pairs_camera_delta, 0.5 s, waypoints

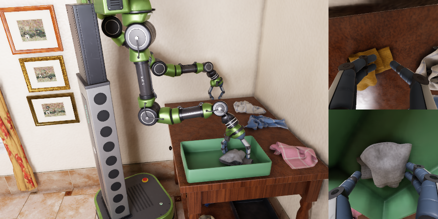R 349 210 1198, 14 92 37, -77 -13 63, 99, tips 0 -59 146, 12 58 147, -12 57 147. L 373 -88 1778, 6 90 44, 99 0 -14, 29, tips 0 24 145, 12 -23 147, -12 -22 146. Base. Camera 1542, -5 -90 -43

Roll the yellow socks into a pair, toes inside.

R: position x=-5 y=-80 z=-39 rotation rx=+0.0 ry=+0.0 rz=+0.0 grip=+1 thumb thumb_x=+0 thumb_y=+0 thumb_z=+0 index index_x=+0 index_y=+0 index_z=+0 middle middle_x=+0 middle_y=+0 middle_z=+0 | L: position x=+0 y=+0 z=+0 grip=-1 thumb thumb_x=+0 thumb_y=+0 thumb_z=+0 index index_x=+0 index_y=+0 index_z=-1 middle middle_x=+0 middle_y=+0 middle_z=+0 | base forward=+0 left=+0 turn_left=+0.0
